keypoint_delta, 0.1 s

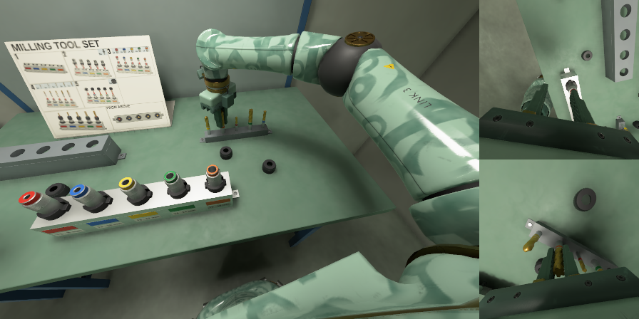R -61 347 443, 0 100 0, 59 0 80, 15. L -472 171 89, 0 100 1, 30 0 96, 43. Base. Camera 420, 0 78 63, 100 0 0

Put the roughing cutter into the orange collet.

R500490500508499511491499487
